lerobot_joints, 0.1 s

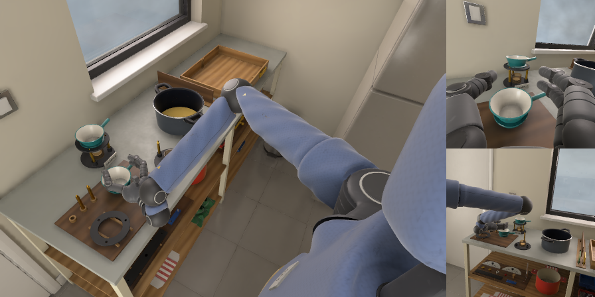R joints 80 31 -116 114 -56 -110 -98, 826 -159 1013, 98 -22 0, -22 -98 0, 81, tips 0 -58 177, 15 45 178, -15 46 178. Torso joints 787. Base. Camera 178 181 1825, 36 -59 -72, -80 -59 8
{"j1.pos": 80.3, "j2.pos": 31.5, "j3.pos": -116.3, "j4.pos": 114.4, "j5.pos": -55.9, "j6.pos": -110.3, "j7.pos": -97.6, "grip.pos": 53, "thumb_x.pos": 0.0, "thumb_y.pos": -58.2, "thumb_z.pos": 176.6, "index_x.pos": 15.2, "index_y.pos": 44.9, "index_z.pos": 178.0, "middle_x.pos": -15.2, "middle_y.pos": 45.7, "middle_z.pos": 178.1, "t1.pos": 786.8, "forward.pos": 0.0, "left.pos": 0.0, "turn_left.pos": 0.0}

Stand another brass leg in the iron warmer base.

{"j1.pos": 80.4, "j2.pos": 28.7, "j3.pos": -115.9, "j4.pos": 114.0, "j5.pos": -56.1, "j6.pos": -109.5, "j7.pos": -97.9, "grip.pos": 40, "thumb_x.pos": 0.0, "thumb_y.pos": -48.1, "thumb_z.pos": 176.6, "index_x.pos": 15.2, "index_y.pos": 32.9, "index_z.pos": 178.0, "middle_x.pos": -15.2, "middle_y.pos": 33.7, "middle_z.pos": 178.1, "t1.pos": 786.4, "forward.pos": 0.0, "left.pos": 0.0, "turn_left.pos": 0.0}
